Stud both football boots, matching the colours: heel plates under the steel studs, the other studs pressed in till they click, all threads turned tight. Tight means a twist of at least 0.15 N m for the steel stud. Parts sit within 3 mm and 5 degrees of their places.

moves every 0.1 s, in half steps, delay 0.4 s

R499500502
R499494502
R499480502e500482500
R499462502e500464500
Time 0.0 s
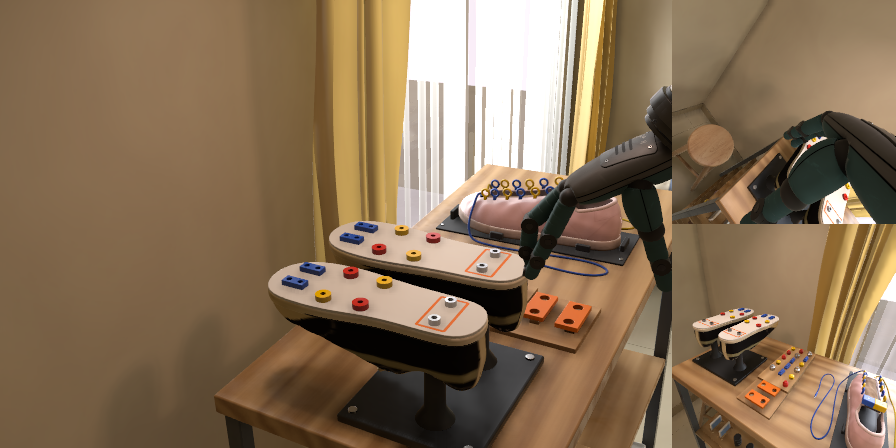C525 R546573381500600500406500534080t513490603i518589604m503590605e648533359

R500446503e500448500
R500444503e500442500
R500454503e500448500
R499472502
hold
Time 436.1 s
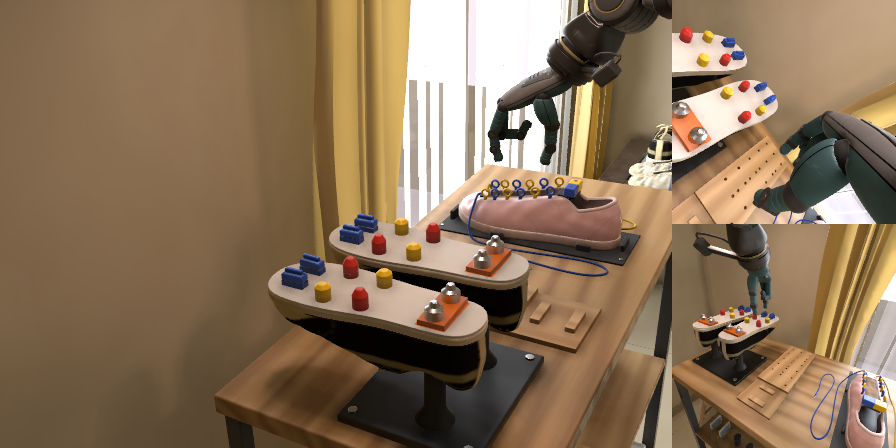C525 R553586481500600500406500534029t512511605i513568606m505536562e635522424

done
